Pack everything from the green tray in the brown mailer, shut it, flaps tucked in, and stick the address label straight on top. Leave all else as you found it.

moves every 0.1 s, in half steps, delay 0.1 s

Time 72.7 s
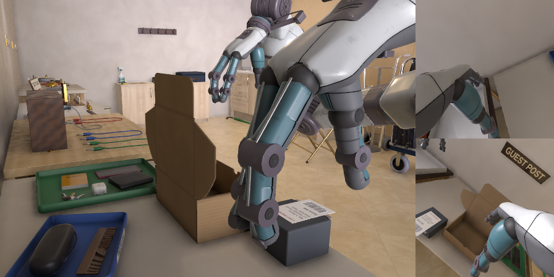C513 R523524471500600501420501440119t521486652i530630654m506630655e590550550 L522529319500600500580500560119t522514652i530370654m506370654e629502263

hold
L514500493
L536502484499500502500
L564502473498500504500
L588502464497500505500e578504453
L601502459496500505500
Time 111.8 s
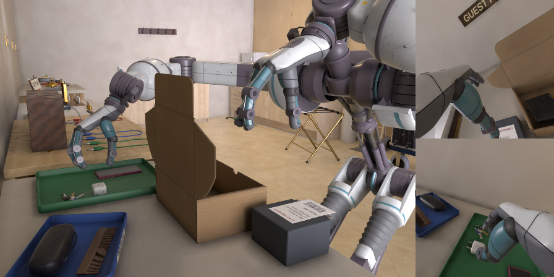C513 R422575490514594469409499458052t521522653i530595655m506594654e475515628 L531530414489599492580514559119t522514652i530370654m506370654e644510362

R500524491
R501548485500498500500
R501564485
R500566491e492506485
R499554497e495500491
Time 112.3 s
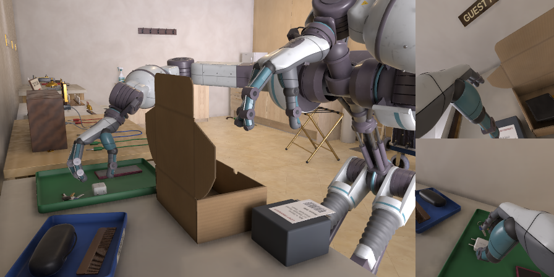C513 R423585487514594469410499457052t521522653i530595655m506594654e474517625 L531530414489599492580514559119t522514652i530370654m506370654e644510362

R500536500
R502518501
hold
R500502500
hold
Rt500501500i500498500m500499500
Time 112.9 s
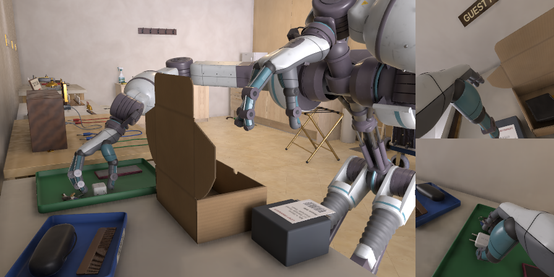C513 R422591487514594469410499457052t521522653i530595655m506594654e473517624 L531530414489599492580514559119t522514652i530370654m506370654e644510362

Rt500505500i500495500m500496500
Ri500495500
Ri500495500m500496500
Rt500503500i500495500m500496500
Rt500503500i500495500m500496500
Rt500503500i500495500m500496500
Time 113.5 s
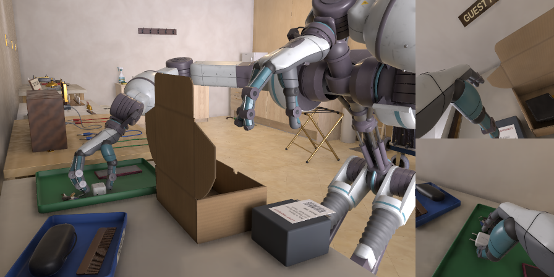C513 R422591487514594469410499457042t521526653i530588655m506590654e473517624 L531530414489599492580514559119t522514652i530370654m506370654e644510362

Rt500504500i500495500m500496501
Rt500504500i500495500m500496501
Rt500499500i500499500m500496500
Rm500495500
Rm500495500
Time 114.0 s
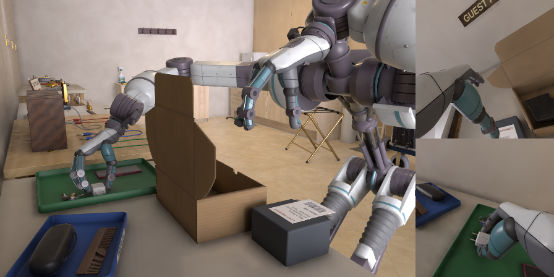C513 R422591487514594469410499457034t521529653i530583655m506584655e473517624 L531530414489599492580514559119t522514652i530370654m506370654e644510362

Rm500495500
Rt500507499i500496499m500500499
Rt501513498i500492498m500500499
Rt501517497i500490498m500498499
Rt501515497m500497499
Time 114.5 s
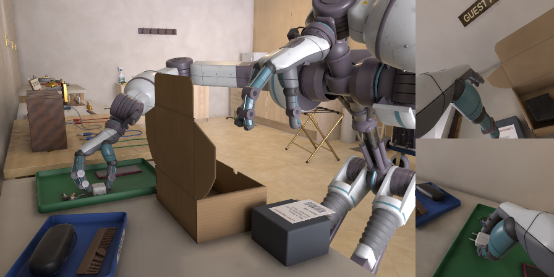C513 R423591487514594469410499457032t522529653i530581655m506582654e473517624 L531530414489599492580514559119t522514652i530370654m506370654e644510362

Rm500496499
Ri499490497
R500498500t500510498i499493498m500497499
R500490500t501511498i500492498
R502470501t501510498i500493498
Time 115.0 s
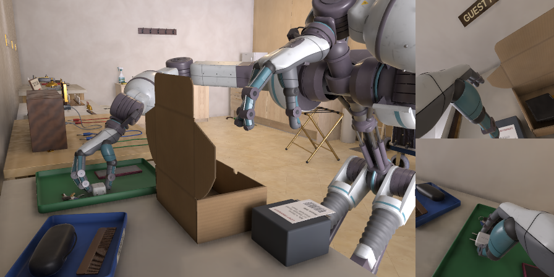C513 R423591487514594469410499457031t521530653i530581655m506582654e473517624 L531530414489599492580514559119t522514652i530370654m506370654e644510362

R505452503
R520438514
R539434525500498500500
R560442542501496498500e534496556
R577454552501496498500t501512498i500492498e543506564
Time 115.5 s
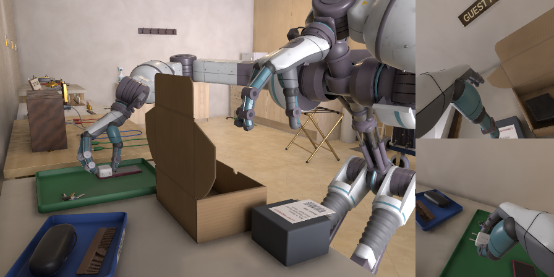C513 R429577491514594469410499456032t521529653i530581655m506582654e476513629 L531530414489599492580514559119t522514652i530370654m506370654e644510362

R585462555501496498500t501513497i500491498m500496499e546508566
R587464554501494498500t501515497e549508565
R592468550504490497500i499490497
R594472544504486495500
R597478534505478494500t502514497
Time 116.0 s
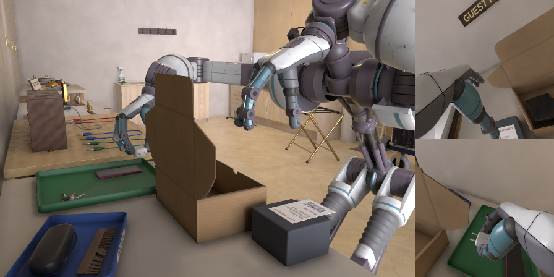C513 R452567505516594471413500451031t521530653i530581655m506582654e489515646 L531530414489599492580514559119t522514652i530370654m506370654e644510362

R599484524505472494500
R599486505508468493500
R594488483508466493500
R580490456509464491500
R563492437509462491500e438472433
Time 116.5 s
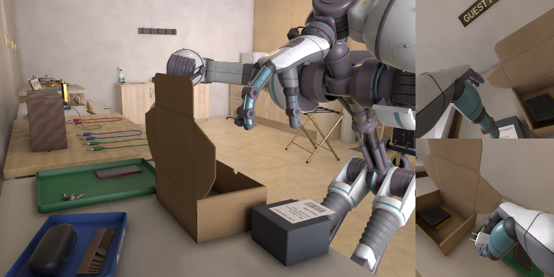C513 R479563507527595482429507430031t521530653i529581654m506582654e494516652 L531530414489599492580514559119t522514652i530370654m506370654e644510362

R556494418509462491500e425470410
R555496407506464492500
R555494402506464492500t501510498i500493498m500497499
R553494406505466494500t501511498i500492498
R542496425504474495500t501513498i500491498e453480403
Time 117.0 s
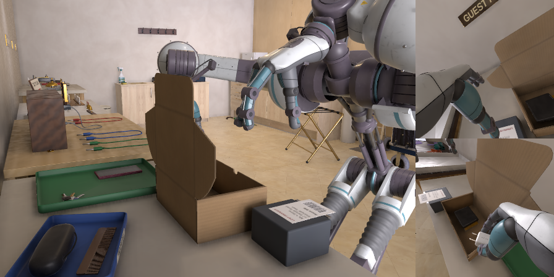C513 R494561485537593500458517411031t521530653i529581655m506582654e476507627 L531530414489599492580514559119t522514652i530370654m506370654e644510362

R529496447504482497500t501514497i500490498m500496499
R516498476502490496500t501512498i500492498m500497499
Rt501510498i500493498
hold
R500500500
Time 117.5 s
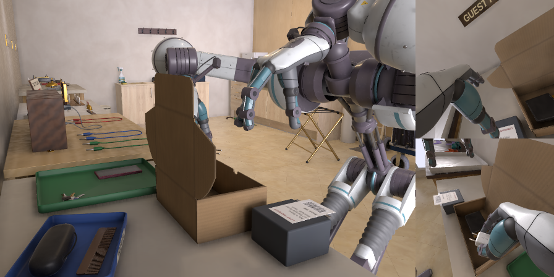C513 R500560476539592507469520407032t521530653i530581655m506582654e468503610 L531530414489599492580514559119t522514652i530370654m506370654e644510362

R499504497
R500518496
R500536491
R502556492
R500572496e492526494
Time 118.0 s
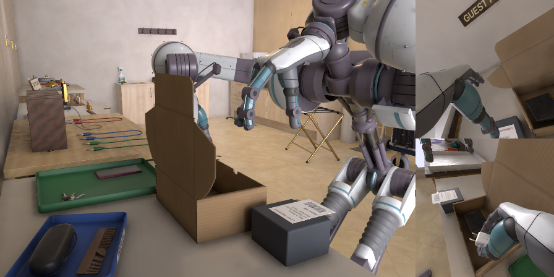C513 R500566475539592507469520407032t521530653i530581655m506582654e468504609 L531530414489599492580514559119t522514652i530370654m506370654e644510362

R499580497t501511498e494534495
R500580500e495530497
R500566500t501512498i500492498e496526494
R500552500t501514497i500491498m500496499
R500540500
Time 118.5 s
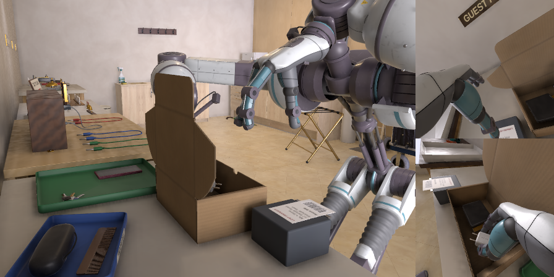C513 R500585474539592507469520407031t521530653i530581655m506582654e466511607 L531530414489599492580514559119t522514652i530370654m506370654e644510362

R500528500t501510498i500493498m500497499
R500516500
hold
hold
hold
Rt501508499i500495499m500498500
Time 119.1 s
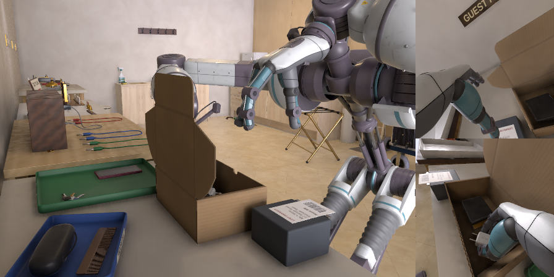C513 R500590474539592507469520407032t521529653i530581655m506582654e466514606 L531530414489599492580514559119t522514652i530370654m506370654e644510362

Rt500503500i500498500m500499500
Rt500499500i500501500m500501500
hold
Ri500501500m500502500
Rt500499500i500501500
Rt500497500i500503500m500504500
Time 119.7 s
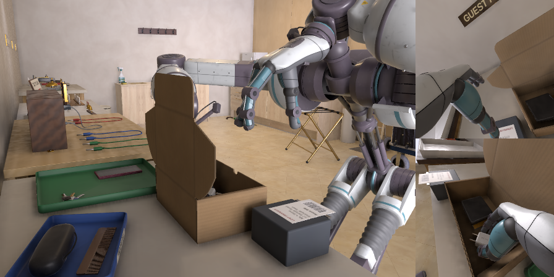C513 R500590474539592507469520407035t521527653i530583655m506583654e466513606 L531530414489599492580514559119t522514652i530370654m506370654e644510362

Rt500494499i500508499m500509500
Rt501496500i500508500m500511501
Rt501499500m500510501
R500500500t500502500m500508501
Rt500502500
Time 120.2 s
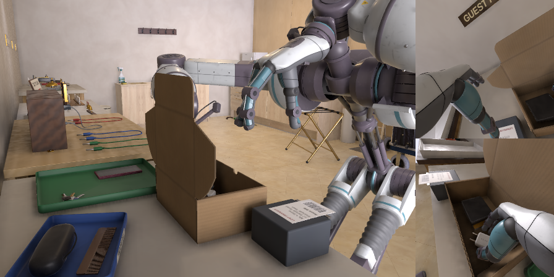C513 R500590474539592507469520407048t521523653i530591655m506591654e466513607 L531530414489599492580514559119t522514652i530370654m506370654e644510362

R500500500
R500498500
R500492500m500502501
R500476500
R500458500m500497500
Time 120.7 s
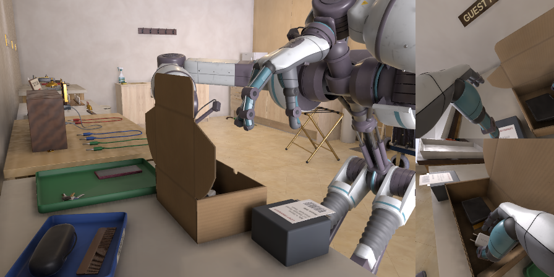C513 R500589474539592507469520407049t521525653i530591655m506596655e466513607 L531530414489599492580514559119t522514652i530370654m506370654e644510362

R500434500m500496500e504478511
R500418500m500496500e505476509
R500410500500500500500e507468508
R500414500e506470507
R502432501
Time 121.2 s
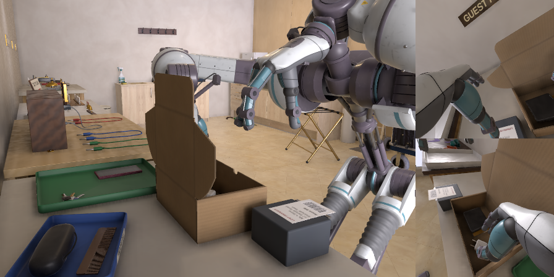C513 R500569474538592506469519407046t521525653i530591655m506591655e467506609 L531530414489599492580514559119t522514652i530370654m506370654e644510362

R502454501
R500478500
R499494497
hold
hold
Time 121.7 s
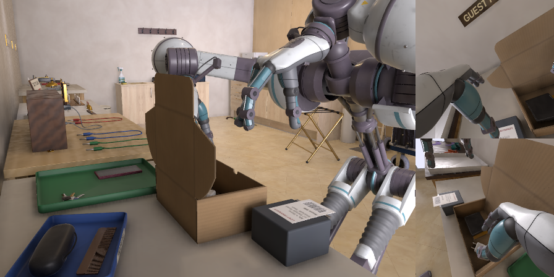C513 R500560474539592507469520407046t521525653i530591655m506591655e468502609 L531530414489599492580514559119t522514652i530370654m506370654e644510362

hold
Rt500496501i499506501m500495497
Rt500485502i497518502m501479484
Rt500473501i494528500m502465460
Rt500470499i493527498m502471450
Rt500476497i494519497m502486458
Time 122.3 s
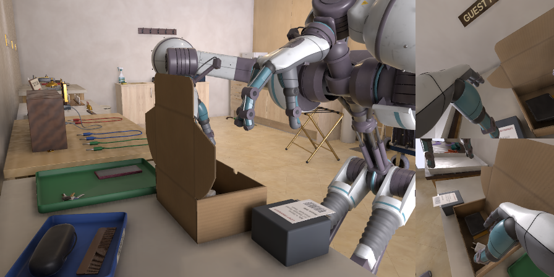C513 R500560474539592507469520407063t521505655i526614656m507561626e468502609 L531530414489599492580514559119t522514652i530370654m506370654e644510362

Ri497510497m501496482
Rm500499493
Ri500503499m500500496
hold
hold
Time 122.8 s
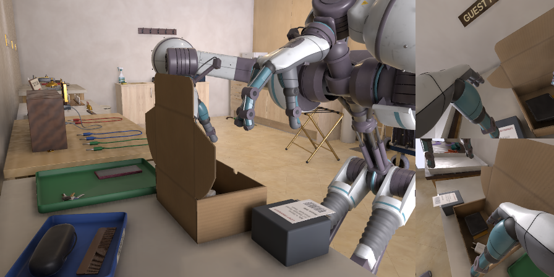C513 R500560474539592507469520407083t521487652i522626654m508554594e468502609 L531530414489599492580514559119t522514652i530370654m506370654e644510362

hold
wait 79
R484500519498494504500t500506502i500498501
R468502540497484507500t500510501i500495501
R452504564492476512500t500512501i500492501e527528570
R440506580491472514500t500512500i500491501e535534581
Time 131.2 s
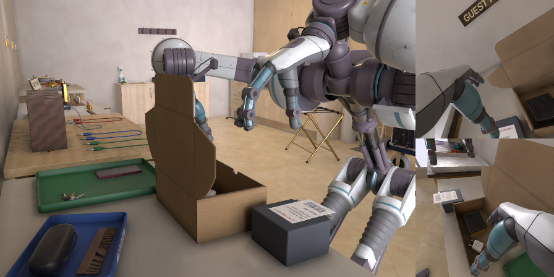C513 R497560478536593508474518405078t521492653i522625654m508554593e469503614 L531530414489599492580514559119t522514652i530370654m506370654e644510362

R435506587491468514500t500510500i500490500e540530583
R435504587491466515500t500510500i500490500e543526578
R435506587491468515500t500511500i500489500e544526571
R434506584492468516500t500511500i500490500e542522562
R437504578492468516500t500510500i500489500e535516547
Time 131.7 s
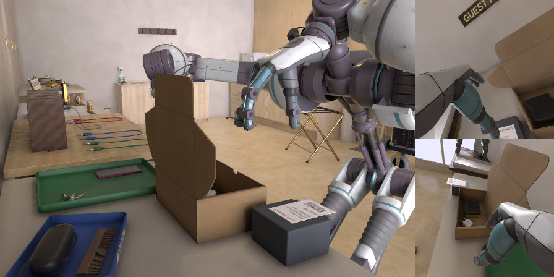C513 R479562501521598506501506400053t521509653i522609655m508554593e481512636 L531530414489599492580514559119t522514652i530370654m506370654e644510362

R437506568493468514500t500509500i500489500e528514535
R426508549494470513500t500502500i500494500
R412512532495474511500t500502500i500497500m500500499
R401514509495478511500t500498500m501500500
R399516485496480509500t500502500i500496500m500500501
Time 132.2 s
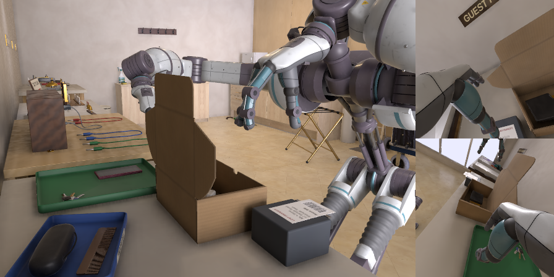C513 R459564517507600501528500404036t522519653i522596655m508554593e487515643 L531530414489599492580514559119t522514652i530370654m506370654e644510362

R403516461498484508500t500504500m500500501
R409518444499490506500t500501500i500499500e448498423
R418516430t500506499i500494499m500500498e449504416
R424518422t500501500i500499500m500500499
R426514417t500502500i500497500
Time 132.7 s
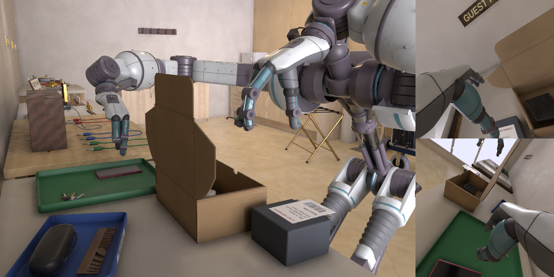C513 R433569506502600499540498408031t522522653i522593655m509554593e474514626 L531530414489599492580514559119t522514652i530370654m506370654e644510362

R428518418i500502500m500500501
R428516418
R428516418
R427514419e470510389
R433516422e477512390
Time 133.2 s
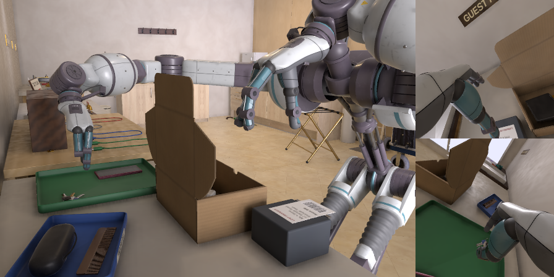C513 R413573485502600499540498408029t521523653i522592654m509554593e463514598 L531530414489599492580514559119t522514652i530370654m506370654e644510362

R446514437e485510409
R462508453
R481502475
hold
R500498500
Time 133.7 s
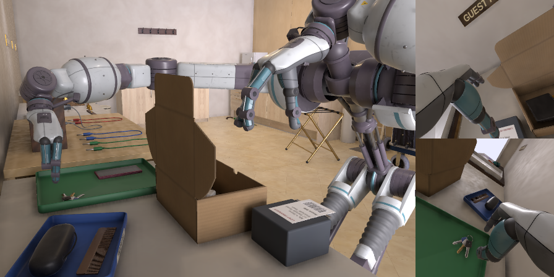C513 R400576471501600499540499408030t521523653i522592654m509554593e459516576 L530530414489599492580514559119t522514652i530370654m506370654e644510362

hold
R502504501
R509522504
R517544510
R524562514500502500500
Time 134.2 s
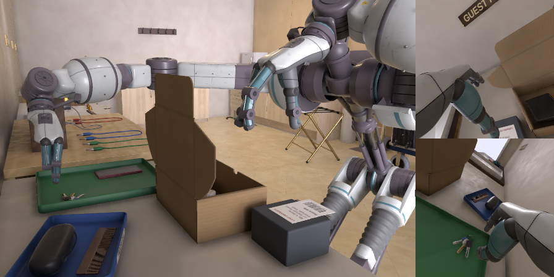C513 R401578471501600499539499408030t521523653i522592654m509554593e459517577 L531530414489599492580514559119t522514652i530370654m506370654e644510362

R524570514
R515558509
R505538503
R500518500
hold
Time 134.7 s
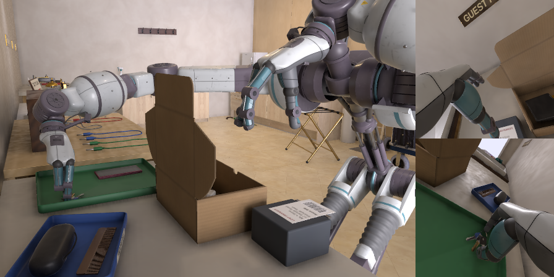C513 R405592474500600499538499408030t521523653i522593654m509554593e460522583 L531530414489599492580514559119t522514652i530370654m506370654e644510362

hold
hold
R500508500i499499500
R500506500
Rt501501500
hold
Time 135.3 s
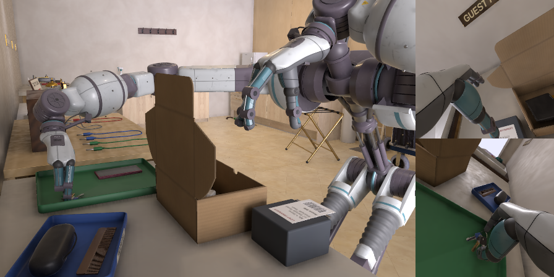C513 R406592474500600500538500408030t521523653i522593654m509554593e460522583 L531530414489599492580514559119t522514652i530370654m506370654e644510362

Rt501502500
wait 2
Rt501505500i500501500
Rt500505500
hold
Rt500505500
Rt501506500
hold
Rt501506500
Rt501506499
Rt500505500
